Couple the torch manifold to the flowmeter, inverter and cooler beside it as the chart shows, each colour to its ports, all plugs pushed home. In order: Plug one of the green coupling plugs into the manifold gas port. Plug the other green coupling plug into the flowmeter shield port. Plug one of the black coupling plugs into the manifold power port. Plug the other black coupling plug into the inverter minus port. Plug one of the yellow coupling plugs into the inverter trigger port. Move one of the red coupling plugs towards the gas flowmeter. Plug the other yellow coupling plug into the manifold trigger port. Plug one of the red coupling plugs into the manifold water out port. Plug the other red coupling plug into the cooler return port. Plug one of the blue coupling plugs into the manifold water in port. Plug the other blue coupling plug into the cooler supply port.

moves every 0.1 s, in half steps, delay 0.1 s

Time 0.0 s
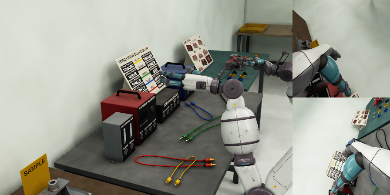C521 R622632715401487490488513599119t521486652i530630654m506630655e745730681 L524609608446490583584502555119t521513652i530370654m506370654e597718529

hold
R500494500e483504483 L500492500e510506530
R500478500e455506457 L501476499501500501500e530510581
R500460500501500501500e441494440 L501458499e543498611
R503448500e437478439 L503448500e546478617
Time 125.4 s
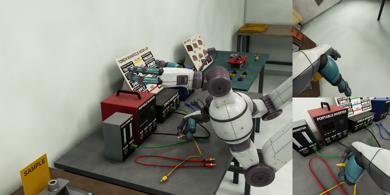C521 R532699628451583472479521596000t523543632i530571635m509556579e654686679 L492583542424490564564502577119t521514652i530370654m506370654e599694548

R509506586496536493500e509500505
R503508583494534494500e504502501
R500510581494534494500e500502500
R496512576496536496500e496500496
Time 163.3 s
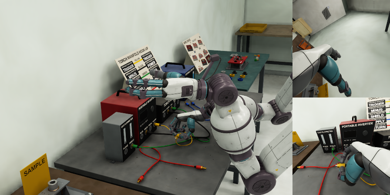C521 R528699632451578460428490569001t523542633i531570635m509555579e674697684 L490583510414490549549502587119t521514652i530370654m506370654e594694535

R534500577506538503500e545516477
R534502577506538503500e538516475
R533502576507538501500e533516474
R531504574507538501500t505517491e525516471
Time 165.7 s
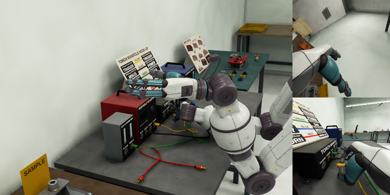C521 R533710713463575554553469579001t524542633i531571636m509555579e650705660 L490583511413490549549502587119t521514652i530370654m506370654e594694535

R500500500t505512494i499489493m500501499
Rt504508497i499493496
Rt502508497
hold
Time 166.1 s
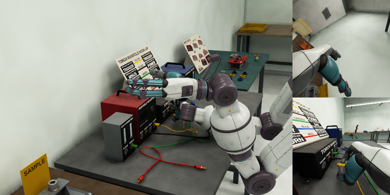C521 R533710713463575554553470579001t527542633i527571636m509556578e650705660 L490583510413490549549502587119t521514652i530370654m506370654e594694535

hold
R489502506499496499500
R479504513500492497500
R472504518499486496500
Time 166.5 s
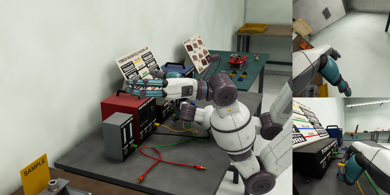C521 R532710713462576553552470580002t526542633i527571636m509556578e650704660 L490583510413490549549502587119t521514652i530370654m506370654e594694535

R469506520499484496500m500500501
R473502519499488499500t501509496i502490495
R480500512499492499500t501511496i502489494
R490500504t501513495i503487493
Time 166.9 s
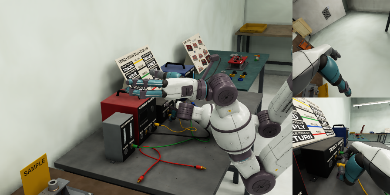C521 R525711717460577549543469585002t526542633i527571636m509556579e648703664 L490583511413490549549502587119t521514652i530370654m506370654e594694535

Rt501509497i502491495m500500499
Rt500507498i501492496
Rt501507497
hold
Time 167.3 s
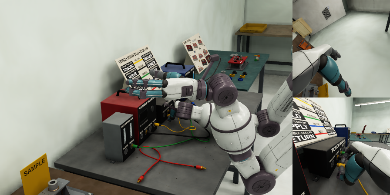C521 R524711717459578548542469586001t525542633i527571636m509556578e648702664 L490583510413490549549502587119t521514652i530370654m506370654e594694535

hold
hold
R492498506
R485498510
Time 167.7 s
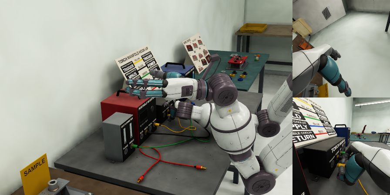C521 R524711718459578548542469586001t525542633i527571636m509556578e648702664 L490583510413490549549502587119t521514652i530370654m506370654e594694535

R483498509
R486500506
hold
Rt501509496i502490495m500500501
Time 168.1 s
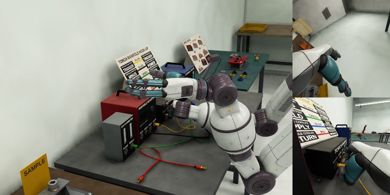C521 R521711719459578548542469586001t525542633i527571636m509556578e645701664 L490583510413490549549502587119t521514652i530370654m506370654e594694535

Rt501511496i502489494
Rt501507497i502492496
R499502501t501507497
R493504502500508503500t501508496i502491495e486494497
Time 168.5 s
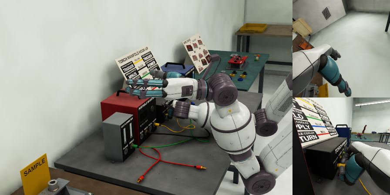C521 R521711719459578548542469586001t525542633i527571636m509556579e645701664 L490583510413490549549502587119t521514652i530370654m506370654e594694535

R489504500503516506500t501510496i502489494
R484504499503518506500t502511495i502488493
R483506500501518504500t502513494i502486492
R482506502501514504500t503515493i502485491
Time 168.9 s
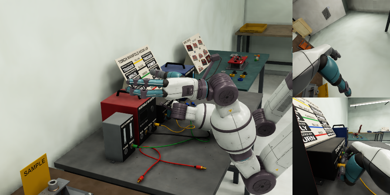C521 R520711719462576553551470580001t524542633i528571636m509556579e638700661 L490583510413490549549502587119t521514652i530370654m506370654e594694535

R482504505501508501500t503516493i503483490
R480504506500504500500
R479504507500502500500
R482504507
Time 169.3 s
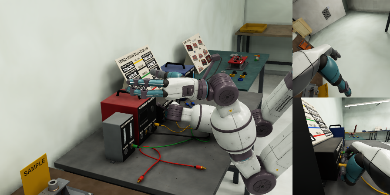C521 R518711720464574556557470577000t522543632i529572636m509556579e634699659 L491583510413490549549502587119t521514652i530370654m506370654e594694535

hold
hold
hold
R494502500t504511495i500486492
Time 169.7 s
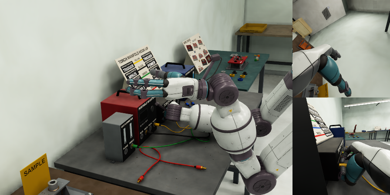C521 R518711720464574556557470577000t521544632i530572636m509556579e634699659 L490583510413490549549502587119t521514652i530370654m506370654e594694535

R501500499t501504499i499495498
Rt500499500i501500500
Ri501501500
R500502500t500499500i501501500
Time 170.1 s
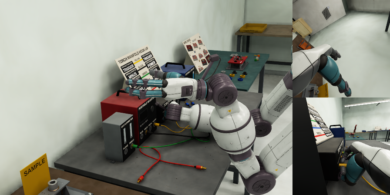C521 R518711720464574556557470577002t521543632i530573636m509556579e635699659 L490583510413490549549502587119t521514652i530370654m506370654e594694535

R500500500t500499500i500501500
R503488494t500496500i500503500
R508474489t501491502i499509499m500499504
R519460483493500504500t502492501i497509499m500498509
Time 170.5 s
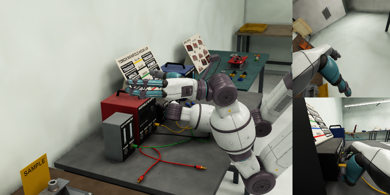C521 R519709719464575556556470577007t522538633i530577636m509556580e635699659 L490583511413490549549502587119t521514652i530370654m506370654e594694535

R536456477487500510500t502496500i497505499m500498509e525512500
R555458472482500513500i497501500m500499508e542520496
R569464472479500516500t501501500m500500505e551524488
R565470476482500513500m500500504e548522485
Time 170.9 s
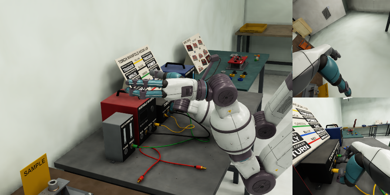C521 R527701714458577548558483579013t523534633i526582635m509554590e641702659 L490583510413490549549502587119t521514652i530370654m506370654e594694535

R553480482486500509500e539516488
R530492490
R508498497497502500500
R500502500
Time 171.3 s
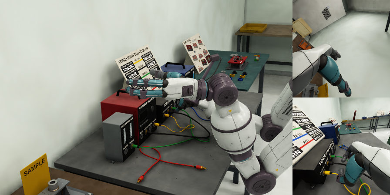C521 R537697710453578541559493581012t524535633i526582636m509554592e650706656 L490583510413490549549502587119t521514652i530370654m506370654e594694535

hold
R500500497500498500500t500499500i500501500
R495496485500492500500
R488490466500484500500
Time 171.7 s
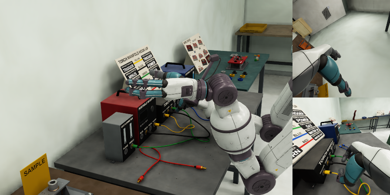C521 R536697709452578540557493582013t524534633i526583636m509554592e650706656 L490583511413490549549502587119t521514652i530370654m506370654e594694535

R478484442499474501500
R470482427499466501500e511504500
R467482419499464501500e511502503
R467484416499462501500e508502500
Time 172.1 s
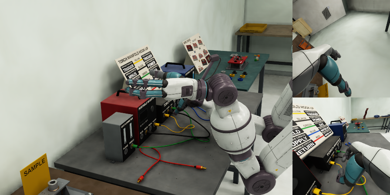C521 R531694696445578530541494591014t524534633i526583636m509554592e651706655 L490583510413490549549502587119t521514652i530370654m506370654e594694535

R464484413497462500500e506502497
R464488413497462500500e501502499
R464488410496460501500e500502497
R463494409496460501500e499502496
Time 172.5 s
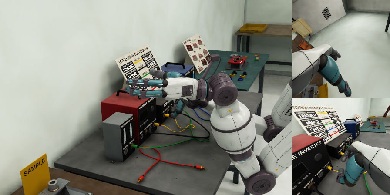C521 R523691676439579512514495599014t524534633i526583636m509554592e652707655 L490583510413490549549502587119t521514652i530370654m506370654e594694535

R461494407496462501500e494498497
R461496407497462500500e490496499
R463500409497460500500e489498500
R463504409497460500500e489498500
